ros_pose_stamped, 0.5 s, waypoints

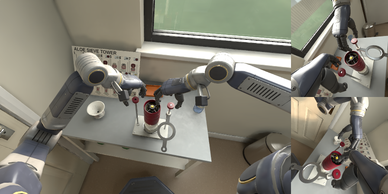R 407 -127 247, 1 0 -100, 42 91 0, 61, tips 15 9 124, 24 85 125, 7 85 125, -10 40 66, -22 39 60. L 441 9 253, 0 0 -100, -57 82 0, 60, tips 15 -9 124, 23 -84 125, 6 -84 125, -10 -40 66, -21 -39 59. Base. Head -5 52. Camera 109 -7 683, 62 -5 -79, -9 -100 0
right_pose: {position: {x: 0.4075, y: -0.1269, z: 0.2469}, orientation: {x: 0.216, y: 0.976, z: 0.001, w: 0.003}}
right_gripper: {position: 0.0606}
right_thumb: {thumb_x: 0.0150, thumb_y: 0.0091, thumb_z: 0.1243}
right_index: {index_x: 0.0238, index_y: 0.0847, index_z: 0.1251}
right_middle: {middle_x: 0.0065, middle_y: 0.0847, middle_z: 0.1251}
right_ring: {ring_x: -0.0102, ring_y: 0.0405, ring_z: 0.0659}
right_little: {little_x: -0.0217, little_y: 0.0387, little_z: 0.0598}
left_pose: {position: {x: 0.4412, y: 0.0088, z: 0.2525}, orientation: {x: 0.299, y: -0.954, z: 0.000, w: 0.001}}
left_gripper: {position: 0.0604}
left_thumb: {thumb_x: 0.0145, thumb_y: -0.0088, thumb_z: 0.1241}
left_index: {index_x: 0.0232, index_y: -0.0844, index_z: 0.1252}
left_middle: {middle_x: 0.0060, middle_y: -0.0840, middle_z: 0.1249}
left_ring: {ring_x: -0.0101, ring_y: -0.0401, ring_z: 0.0663}
left_little: {little_x: -0.0210, little_y: -0.0392, little_z: 0.0595}
base: {forward: 0.0000, left: 0.0000, turn_left: 0.000}
head: {pan: -0.089, tilt: 0.900}

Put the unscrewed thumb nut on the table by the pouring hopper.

right_pose: {position: {x: 0.4073, y: -0.1270, z: 0.2469}, orientation: {x: 0.216, y: 0.976, z: 0.001, w: 0.003}}
right_gripper: {position: 0.0603}
right_thumb: {thumb_x: 0.0147, thumb_y: 0.0096, thumb_z: 0.1243}
right_index: {index_x: 0.0238, index_y: 0.0849, index_z: 0.1250}
right_middle: {middle_x: 0.0065, middle_y: 0.0849, middle_z: 0.1248}
right_ring: {ring_x: -0.0103, ring_y: 0.0402, ring_z: 0.0652}
right_little: {little_x: -0.0214, little_y: 0.0386, little_z: 0.0599}
left_pose: {position: {x: 0.4405, y: 0.0077, z: 0.2515}, orientation: {x: 0.300, y: -0.954, z: 0.000, w: 0.001}}
left_gripper: {position: 0.0245}
left_thumb: {thumb_x: 0.0146, thumb_y: -0.0275, thumb_z: 0.1242}
left_index: {index_x: 0.0240, index_y: -0.0629, index_z: 0.1253}
left_middle: {middle_x: 0.0060, middle_y: -0.0636, middle_z: 0.1250}
left_ring: {ring_x: -0.0102, ring_y: -0.0400, ring_z: 0.0662}
left_little: {little_x: -0.0208, little_y: -0.0395, little_z: 0.0589}
base: {forward: -0.0001, left: 0.0000, turn_left: 0.000}
